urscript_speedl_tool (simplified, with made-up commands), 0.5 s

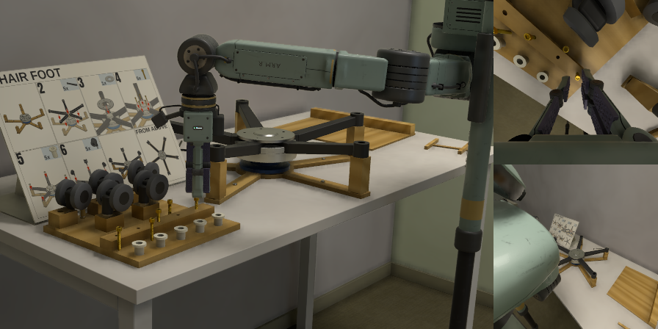R -79 437 1438, 0 100 0, -4 0 100, 20. Base. Camera 513, 1 26 96, 100 -3 0

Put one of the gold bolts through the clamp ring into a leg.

speedl(in_tool([0.003, 0.004, 0.018, 0.00, 0.00, 0.00]), a=5)
rq_move(212)
set_base([0.000, 0.000, 0.000])
